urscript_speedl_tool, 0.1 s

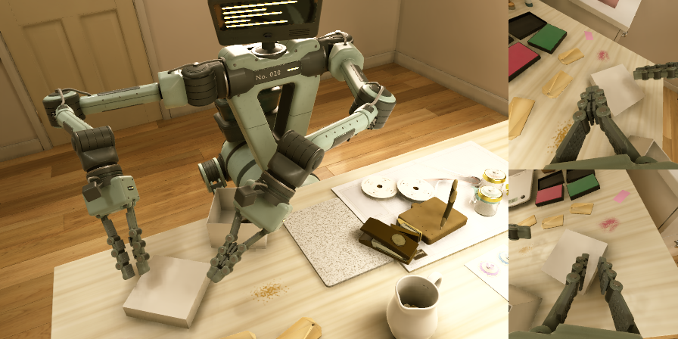R -272 544 486, 26 76 -60, -95 32 -2, 20. L -109 524 445, -62 67 -40, -76 -39 53, 0. Camera 609, -5 58 81, 100 9 0

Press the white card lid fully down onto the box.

speedl(in_tool([-0.004, 0.062, -0.023, 0.30, -0.26, 0.22]), a=5) # right
rq_move(255) # right
speedl(in_tool([-0.043, 0.006, 0.071, 0.00, 0.00, 0.00]), a=5) # left
rq_move(255) # left
